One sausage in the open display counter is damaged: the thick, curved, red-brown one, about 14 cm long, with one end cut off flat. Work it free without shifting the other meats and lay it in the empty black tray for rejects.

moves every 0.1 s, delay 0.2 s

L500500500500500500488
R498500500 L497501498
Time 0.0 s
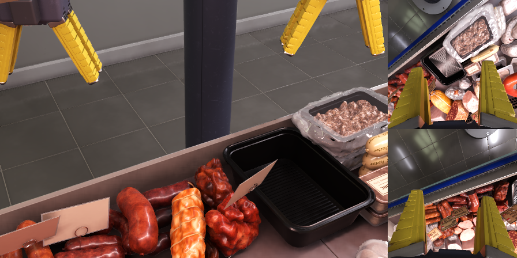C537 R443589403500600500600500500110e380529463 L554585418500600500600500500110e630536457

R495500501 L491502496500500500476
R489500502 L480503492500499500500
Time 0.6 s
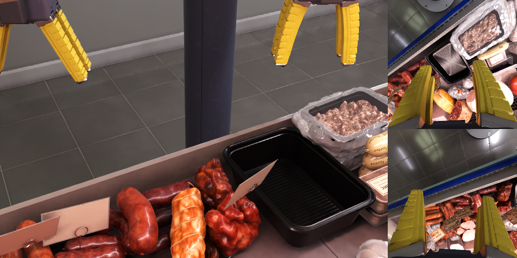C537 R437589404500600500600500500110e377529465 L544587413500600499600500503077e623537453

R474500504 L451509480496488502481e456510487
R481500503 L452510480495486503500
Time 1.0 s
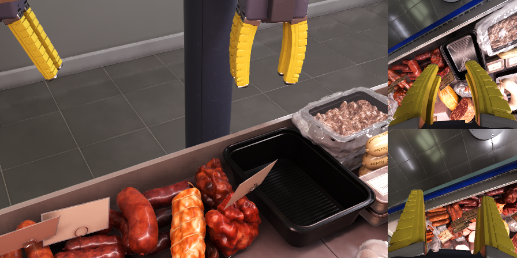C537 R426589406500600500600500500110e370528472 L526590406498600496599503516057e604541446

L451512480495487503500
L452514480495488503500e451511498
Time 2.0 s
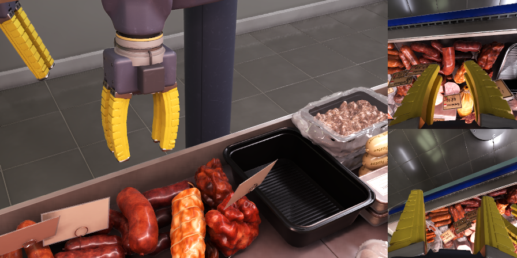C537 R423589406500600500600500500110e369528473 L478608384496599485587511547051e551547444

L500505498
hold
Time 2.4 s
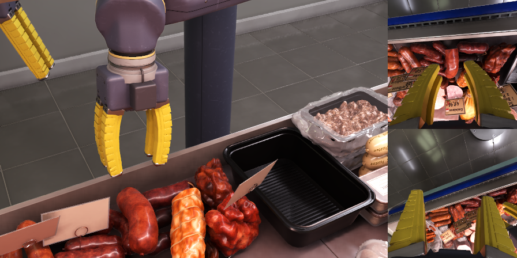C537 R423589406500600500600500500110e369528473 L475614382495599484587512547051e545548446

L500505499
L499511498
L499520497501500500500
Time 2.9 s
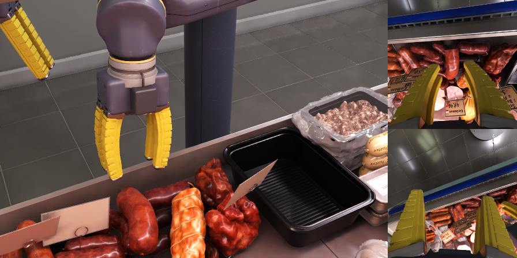C537 R423589406500600500600500500110e369528473 L475616382495599484587512547051e544549446

L498525496
L499521497
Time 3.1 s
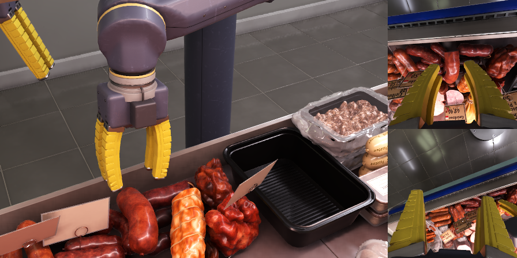C537 R423589406500600500600500500110e369528473 L475622381495599486587512547051e540550448

L499517497
L499514497
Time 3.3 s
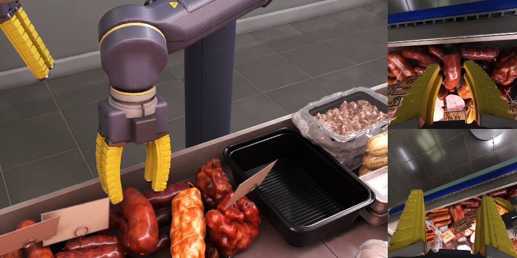C537 R423589406500600500600500500110e369528473 L475628380494599486587512547051e536551449

L499511498
L500506499
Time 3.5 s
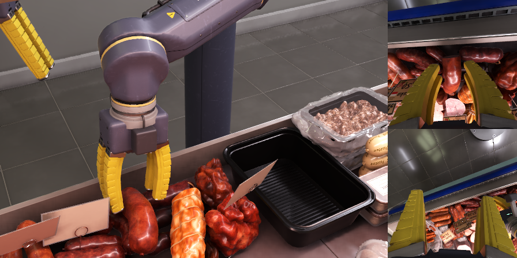C537 R423589406500600500600500500110e369528473 L475632380494599486587512547051e533551451

hold
L500500500
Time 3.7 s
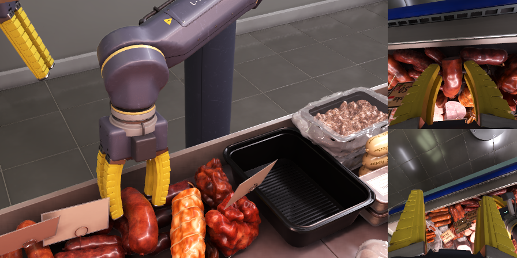C537 R423589406500600500600500500110e369528473 L474634379494599485587512547051e530551452

L500500500500500500487
hold
hold
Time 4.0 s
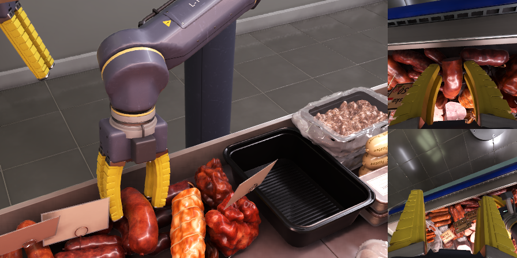C537 R423589406500600500600500500110e369528473 L474635379494599485587512547051e529551452

hold
hold
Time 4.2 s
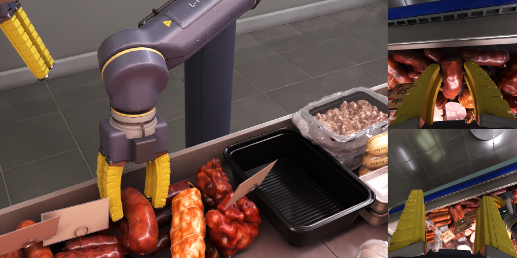C537 R423589406500600500600500500110e369528473 L474635379494599485587512547051e529551452

hold
hold
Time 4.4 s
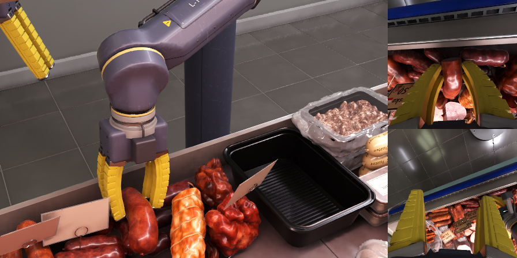C537 R423589406500600500600500500110e369528473 L474634379494599485587512547042e529551452

hold
L500501500500500500494
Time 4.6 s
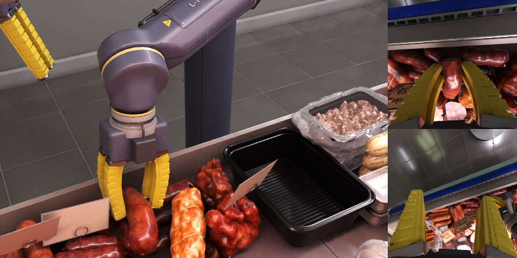C537 R423589406500600500600500500110e369528473 L474634379494599485587512547041e529551452

hold
L500500500
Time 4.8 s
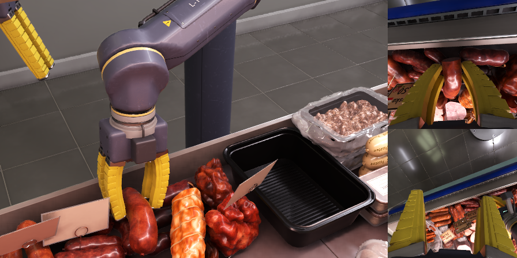C537 R423589406500600500600500500110e369528473 L474634379494599485587512547041e529551452

hold
hold
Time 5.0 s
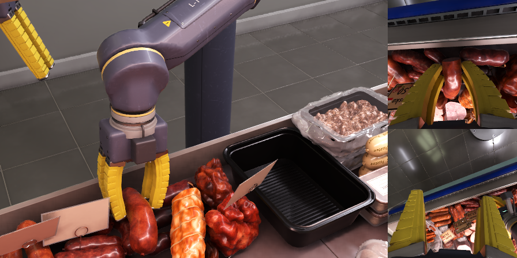C537 R423589406500600500600500500110e369528473 L474635379494599485587512547040e529551452

hold
L500499500
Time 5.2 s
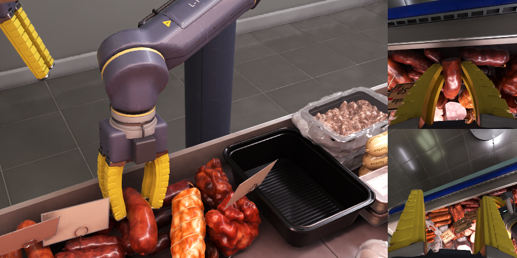C537 R423589406500600500600500500110e369528473 L474635379494599485587512547039e529551452

L500496501
L499493501
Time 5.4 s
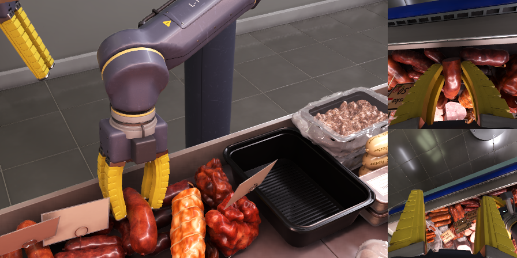C537 R423589406500600500600500500110e369528473 L474635379494599485587512547038e529551452

L499491501
L498491501
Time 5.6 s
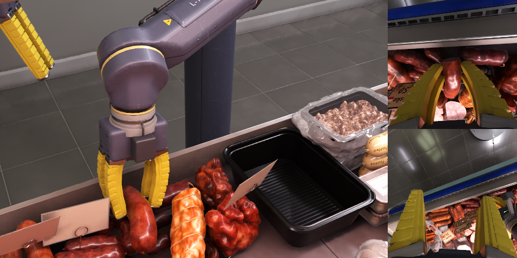C537 R423589406500600500600500500110e369528473 L474634379494599485587512547038e530551452

L499491501
L500493501
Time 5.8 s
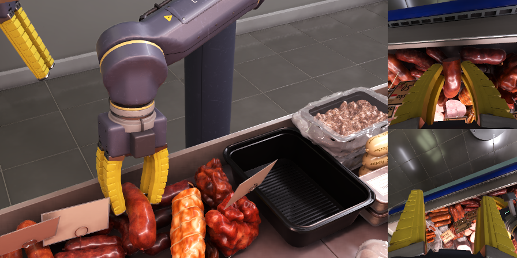C537 R423589406500600500600500500110e369528473 L474632380494599485587512547038e532551451

hold
hold
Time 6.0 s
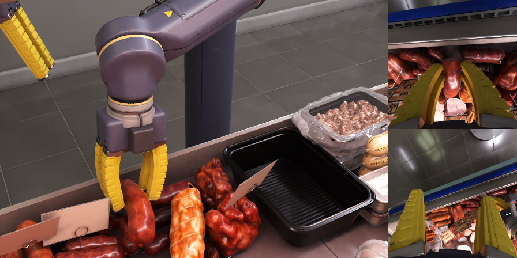C537 R423589406500600500600500500110e369528473 L474630380494599485587512547038e533551451

hold
L499494502
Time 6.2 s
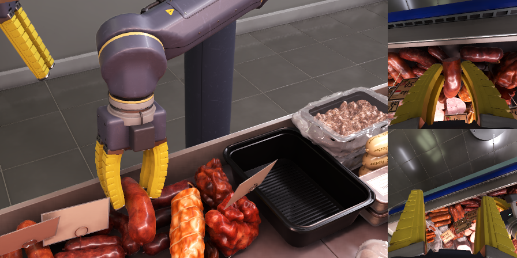C537 R423589406500600500600500500110e369528473 L474629380494599485587512547038e534551450

L500486503
L500473506e520495491
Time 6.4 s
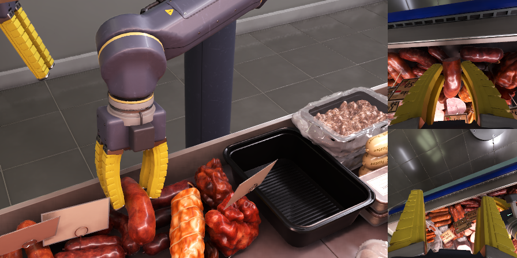C537 R423589406500600500600500500110e369528473 L474629380494599485587512547038e534551450

L502462509
L506454512
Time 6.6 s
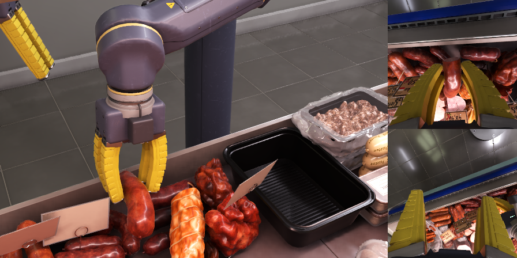C537 R423589406500600500600500500110e369528473 L474625381494599485587512547038e536552450

L513452513
L524457515502500500500
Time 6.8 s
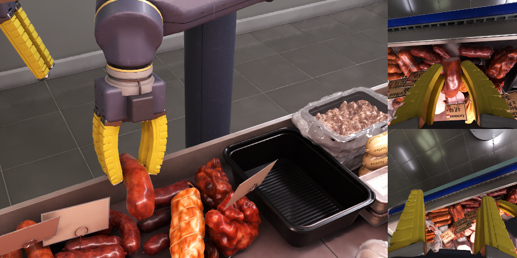C537 R423589406500600500600500500110e369528473 L474617383494599484587512547038e542550447

L535466517
L544478516502500500500e554496493
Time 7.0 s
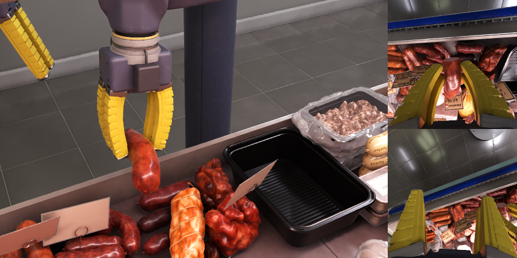C537 R423589406500600500600500500110e369528473 L476609385494599484587513547038e550549445

L549488516503500501500
L552495515
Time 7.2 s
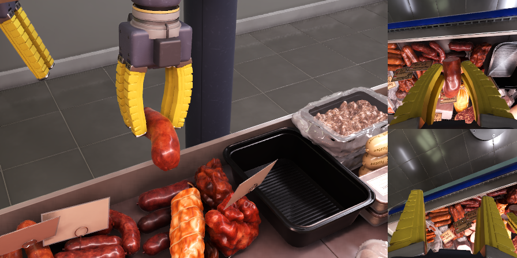C537 R423589406500600500600500500110e369528473 L483601389494599485587513547038e560548443

L553499515503500500500
L553500514503500500500
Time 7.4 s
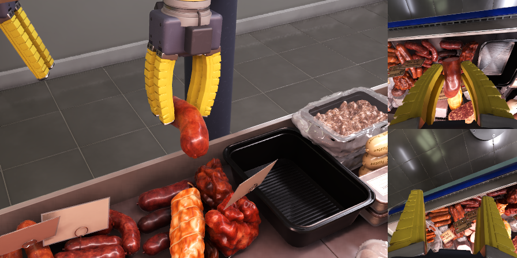C537 R423589406500600500600500500110e369528473 L493598393493599486587513547038e573548442

L553501514
L553505513
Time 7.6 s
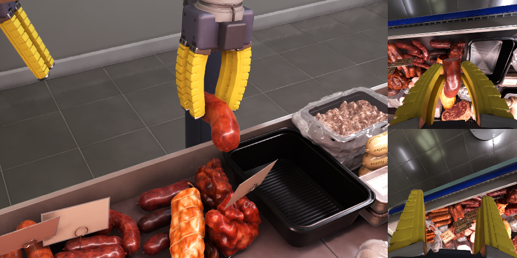C537 R423589406500600500600500500110e369528473 L507598397493599487587512547038e585548444

L551511512501500500500e546510520
L544524510
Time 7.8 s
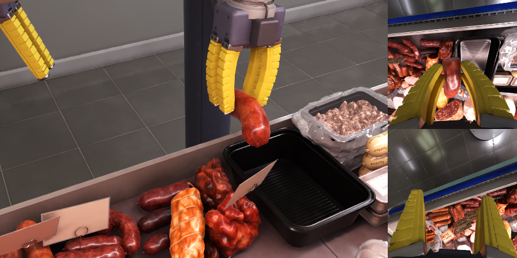C537 R423589406500600500600500500110e369528474 L519598400492599488587512547038e596548446

L534537506501500500500
L520547501
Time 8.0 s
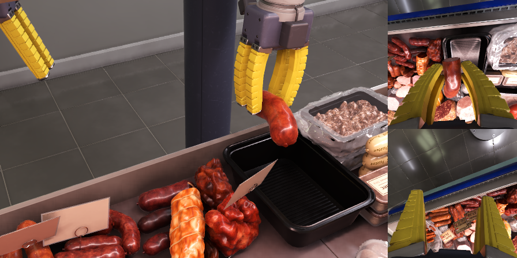C537 R423589406500600500600500500110e369528474 L529601402492599489587512547038e606550450

L510551498
L503550497
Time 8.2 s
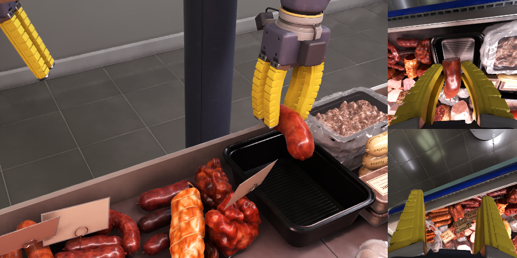C537 R423589406500600500600500500110e369528473 L535610403492599490587512547038e612555455

L500545496
L499535497
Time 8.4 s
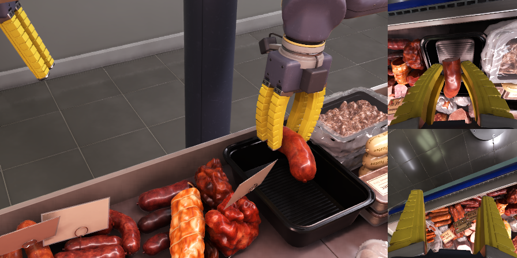C537 R423589406500600500600500500110e369528473 L537619403492599490587512547038e612561459

L499524498
L500516498
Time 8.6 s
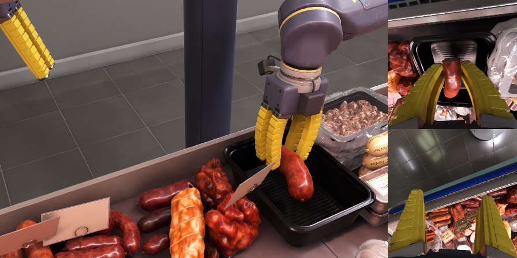C537 R423589406500600500600500500110e369528473 L537629402492599490587511547038e609566461

L500511498
L499506499
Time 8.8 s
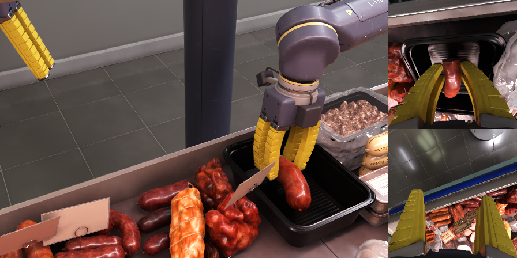C537 R423589406500600500600500500110e369528473 L537634402492599490587512547038e608568463

L500502500
hold
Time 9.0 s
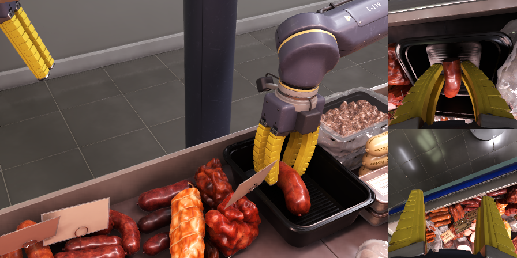C537 R423589406500600500600500500110e369528473 L537637402492599490587512548038e607569463

hold
L499500500500500500523
hold
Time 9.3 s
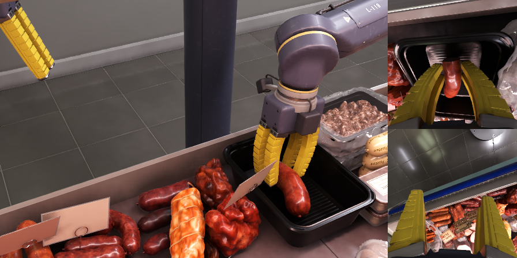C537 R423589406500600500600500500110e369528473 L537638402492599490587512547038e607570463

L500500500
hold
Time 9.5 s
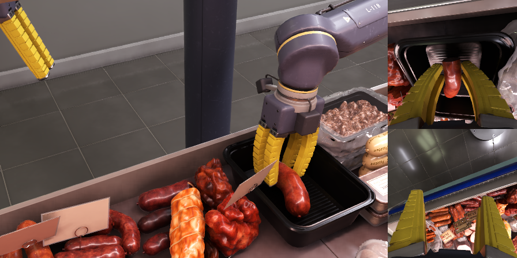C537 R423589406500600500600500500110e369528473 L537638402492599490587512547038e607570463

hold
hold
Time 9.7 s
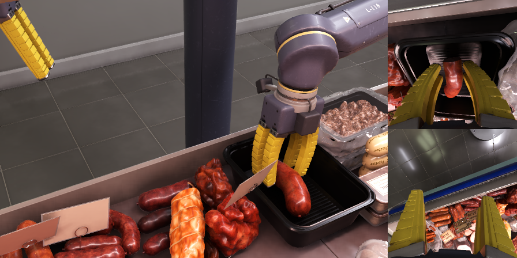C537 R423589406500600500600500500110e369528473 L537638402492599490587512547053e607570463

L500499500
L500495500
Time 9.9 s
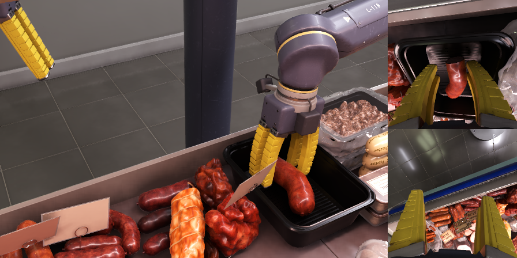C537 R423589406500600500600500500110e369528473 L537638402492599490587512547062e607570463

L500490500
L500483500
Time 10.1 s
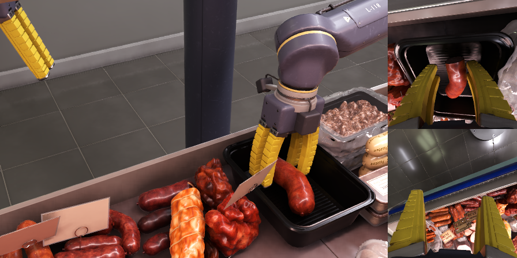C537 R423589406500600500600500500110e369528473 L537637402492599490587512547062e607570463

L500476501
L499467502
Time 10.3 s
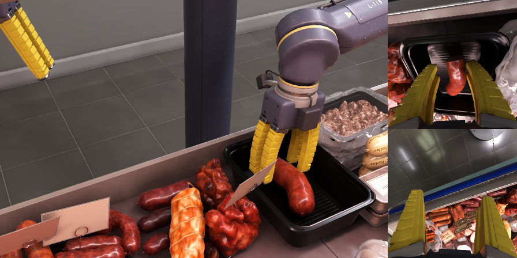C537 R423589406500600500600500500110e369528473 L537635402492599489587512547062e607569463

L498459503
L497455505
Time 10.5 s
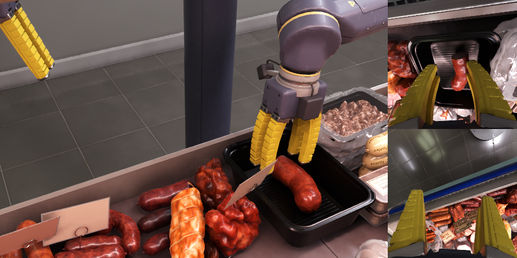C537 R423589406500600500600500500110e369528473 L537629402492599489587512547062e609567462

L496455506
L496459506e505480490
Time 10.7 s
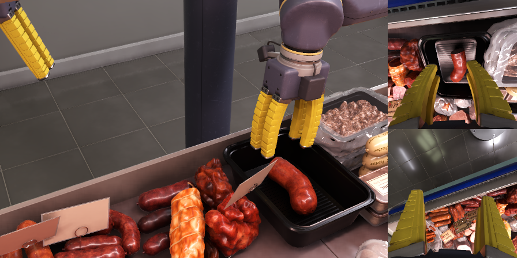C537 R423589406500600500600500500110e369528473 L536622402492599489587512547062e611562460

L496465506
L498476505
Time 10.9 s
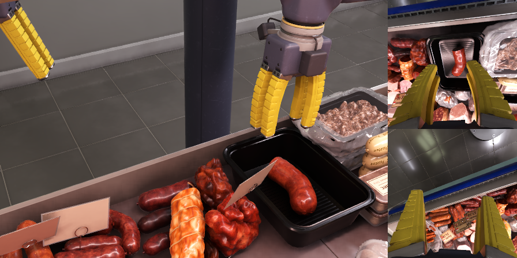C537 R423589406500600500600500500110e369528473 L535610404492599489587512547062e613557457

L499485503
hold
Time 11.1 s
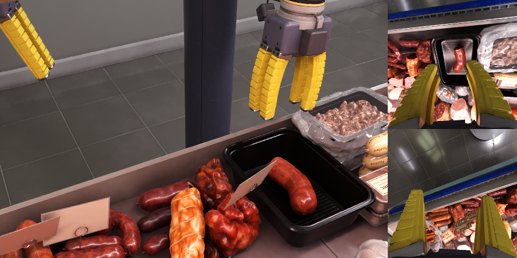C537 R423589406500600500600500500110e369528473 L535603405492599489587512547062e613554455

hold
L500500500
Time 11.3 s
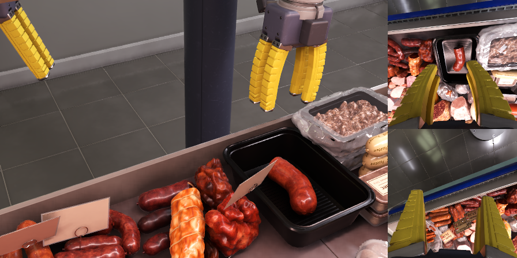C537 R423589406500600500600500500110e369528473 L534600406492599489587512547062e614551454

hold
hold
hold
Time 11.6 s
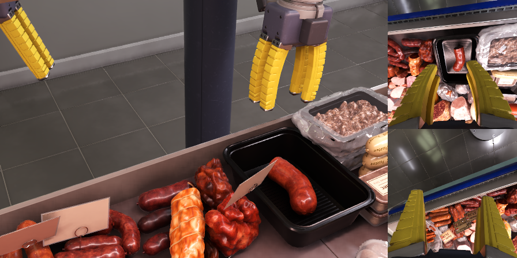C537 R423589406500600500600500500110e369528473 L534600406492599489587512547062e614551454

hold
hold
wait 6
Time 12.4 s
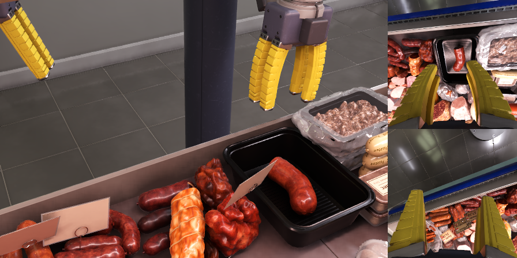C537 R423589406500600500600500500110e369528473 L534600406492599490587512547062e614551454

hold
hold
